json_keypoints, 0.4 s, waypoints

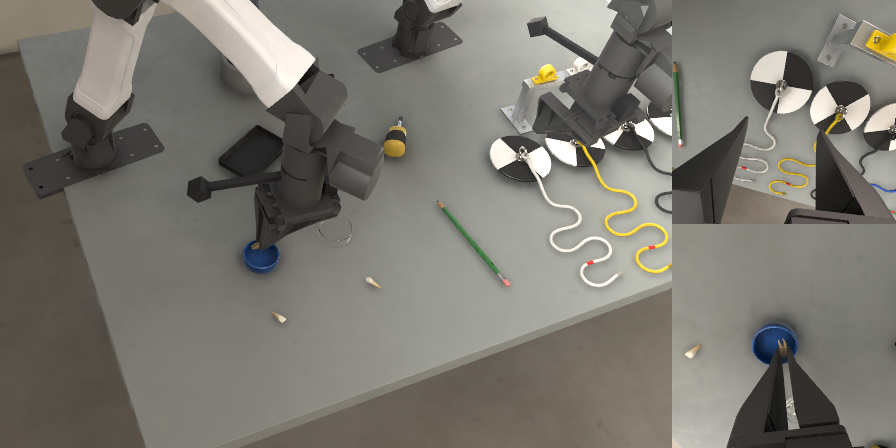R 335 -172 31, -2 -2 -100, -98 20 1, 8. L 398 295 115, -5 -3 -100, -2 100 -3, 75. Camera 897 -545 911, -47 42 -77, 55 83 11
{"right": {"points": [336.9, -169.5, 151.0, 348.5, -174.9, 30.9, 320.8, -169.3, 31.3]}, "left": {"points": [404.0, 299.7, 234.3, 397.3, 342.9, 112.9, 398.8, 248.0, 116.1]}}

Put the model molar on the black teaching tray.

{"right": {"points": [275.6, -133.5, 180.8, 285.9, -136.7, 60.9, 266.2, -132.8, 60.8]}, "left": {"points": [404.0, 299.6, 234.3, 397.3, 342.9, 112.9, 398.8, 247.9, 116.1]}}
